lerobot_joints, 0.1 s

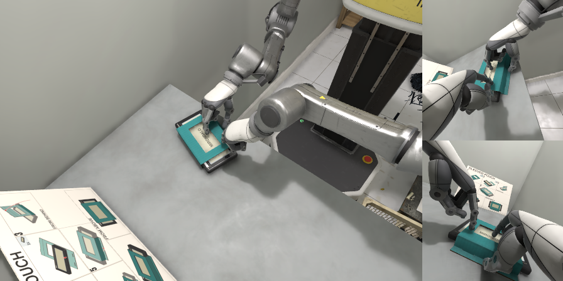R joints -9 18 -22 120 -15 -50 51, 534 -236 36, 41 20 -89, 90 -24 36, 35, tips 13 16 134, 16 86 135, 7 47 79, -11 43 71. L joints 65 24 -84 102 50 -55 34, 545 -112 61, -6 12 -99, -44 89 14, 0, tips 27 -85 102, 31 -118 131, 6 -44 69, -11 -41 64. Torso joints 772. Base. Camera 848 131 725, -33 -42 -84, -68 72 -10
{"right_j1.pos": -9.4, "right_j2.pos": 18.5, "right_j3.pos": -22.2, "right_j4.pos": 120.4, "right_j5.pos": -15.0, "right_j6.pos": -50.3, "right_j7.pos": 51.1, "right_grip.pos": 33, "right_thumb_x.pos": 12.8, "right_thumb_y.pos": 15.5, "right_thumb_z.pos": 133.8, "right_index_x.pos": 16.1, "right_index_y.pos": 86.1, "right_index_z.pos": 135.0, "right_middle_x.pos": 7.0, "right_middle_y.pos": 46.8, "right_middle_z.pos": 79.3, "right_ring_x.pos": -10.7, "right_ring_y.pos": 43.2, "right_ring_z.pos": 70.5, "left_j1.pos": 65.5, "left_j2.pos": 24.3, "left_j3.pos": -83.5, "left_j4.pos": 102.0, "left_j5.pos": 49.8, "left_j6.pos": -55.5, "left_j7.pos": 34.2, "left_grip.pos": 0, "left_thumb_x.pos": 27.2, "left_thumb_y.pos": -85.4, "left_thumb_z.pos": 102.1, "left_index_x.pos": 30.7, "left_index_y.pos": -118.2, "left_index_z.pos": 131.5, "left_middle_x.pos": 5.8, "left_middle_y.pos": -43.7, "left_middle_z.pos": 69.1, "left_ring_x.pos": -11.0, "left_ring_y.pos": -40.7, "left_ring_z.pos": 63.5, "t1.pos": 772.4, "forward.pos": 0.0, "left.pos": 0.0, "turn_left.pos": 0.0}

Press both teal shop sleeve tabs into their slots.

{"right_j1.pos": -9.1, "right_j2.pos": 18.7, "right_j3.pos": -22.2, "right_j4.pos": 121.2, "right_j5.pos": -14.7, "right_j6.pos": -51.2, "right_j7.pos": 51.0, "right_grip.pos": 34, "right_thumb_x.pos": 13.2, "right_thumb_y.pos": 15.7, "right_thumb_z.pos": 133.8, "right_index_x.pos": 16.1, "right_index_y.pos": 86.3, "right_index_z.pos": 135.0, "right_middle_x.pos": 7.0, "right_middle_y.pos": 46.9, "right_middle_z.pos": 79.6, "right_ring_x.pos": -10.7, "right_ring_y.pos": 43.0, "right_ring_z.pos": 70.9, "left_j1.pos": 65.9, "left_j2.pos": 24.5, "left_j3.pos": -83.3, "left_j4.pos": 102.4, "left_j5.pos": 50.3, "left_j6.pos": -55.8, "left_j7.pos": 34.2, "left_grip.pos": 0, "left_thumb_x.pos": 27.7, "left_thumb_y.pos": -85.8, "left_thumb_z.pos": 102.1, "left_index_x.pos": 30.7, "left_index_y.pos": -118.2, "left_index_z.pos": 131.5, "left_middle_x.pos": 5.9, "left_middle_y.pos": -43.7, "left_middle_z.pos": 69.0, "left_ring_x.pos": -11.0, "left_ring_y.pos": -40.5, "left_ring_z.pos": 63.9, "t1.pos": 772.6, "forward.pos": 0.0, "left.pos": 0.0, "turn_left.pos": 0.0}
